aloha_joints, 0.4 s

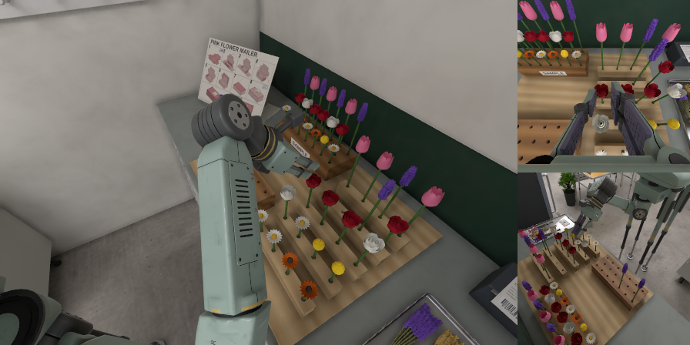R joints 45 105 -55 103 -107 96 55, 806 52 270, 71 1 -71, 1 -100 0, 24. Torso joints 590. Base. Camera 549 -227 645, 31 60 -74, 88 -47 -2
[0.793, 1.824, -0.968, 1.793, -1.859, 1.675, 0.957, 0.20, 0.590, 0.000, 0.000, 0.000]

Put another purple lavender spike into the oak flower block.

[0.894, 1.747, -0.984, 1.669, -1.885, 1.565, 0.729, 0.20, 0.590, 0.000, 0.000, 0.000]
